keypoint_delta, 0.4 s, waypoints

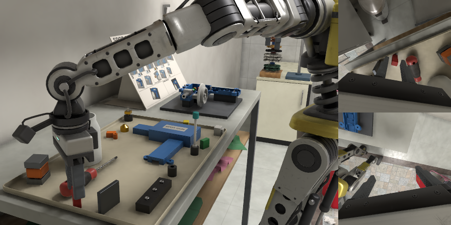R 436 170 1446, 0 100 0, -4 0 100, 110. L -177 342 575, 0 100 0, -50 0 86, 32. Base. Camera 391, 0 31 95, 100 -1 0

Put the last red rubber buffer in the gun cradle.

R500500500 L500500500510500482490500518 B500500500
